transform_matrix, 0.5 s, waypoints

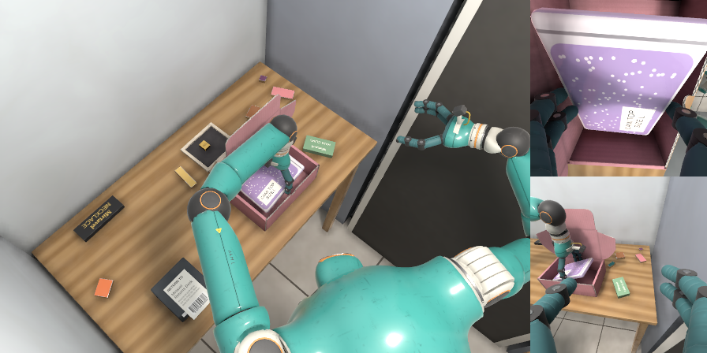R 423 -350 1120, 75 54 -38, 59 -81 2, 100, tips 0 -59 146, 12 58 146, -12 58 146. L 526 -11 890, -2 10 -100, -91 -42 -3, 110, tips 0 65 146, 12 -67 146, -12 -57 148. Base. Camera -13 270 2023, 43 -21 -88, -39 -92 3
right matrix: 0.296 0.587 0.754 0.423 0.241 -0.809 0.535 -0.350 0.924 0.023 -0.381 1.120; gripper: 0.100; thumb: 0.000 -0.059 0.146; index: 0.012 0.058 0.146; middle: -0.012 0.058 0.146
left matrix: 0.420 -0.907 -0.015 0.526 -0.903 -0.419 0.097 -0.011 -0.095 -0.027 -0.995 0.890; gripper: 0.110; thumb: 0.000 0.065 0.146; index: 0.012 -0.067 0.146; middle: -0.012 -0.057 0.148
base: 0.000 0.000 0.000

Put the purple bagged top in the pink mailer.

right matrix: 0.296 0.587 0.754 0.423 0.242 -0.809 0.535 -0.350 0.924 0.024 -0.381 1.120
left matrix: 0.422 -0.906 0.018 0.526 -0.906 -0.422 0.027 -0.012 -0.017 -0.028 -0.999 0.839; gripper: 0.089; thumb: 0.000 0.054 0.148; index: 0.012 -0.053 0.149; middle: -0.012 -0.054 0.149
